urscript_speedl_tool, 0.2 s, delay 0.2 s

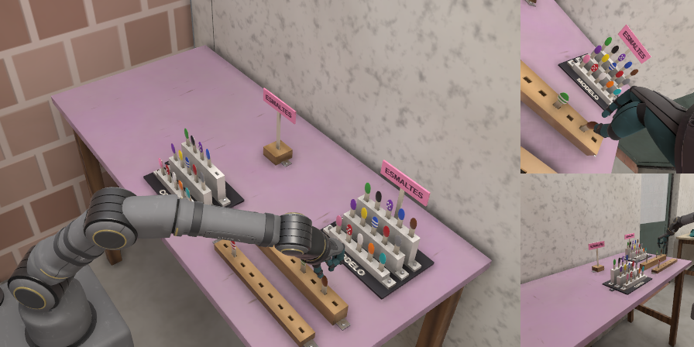R 139 932 766, 0 100 0, 81 0 58, 8, tips 13 25 105, 13 54 106, 6 37 62. Base. Camera 1046, 0 66 75, 100 0 0

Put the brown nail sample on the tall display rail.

speedl(in_tool([-0.003, 0.003, 0.065, 0.00, 0.00, 0.00]), a=5)
rq_move(255)
set_thumb([0.000, 0.031, 0.000])
set_index([0.006, -0.033, 0.000])
set_middle([0.000, 0.000, 0.000])
set_base([0.000, 0.000, 0.00])
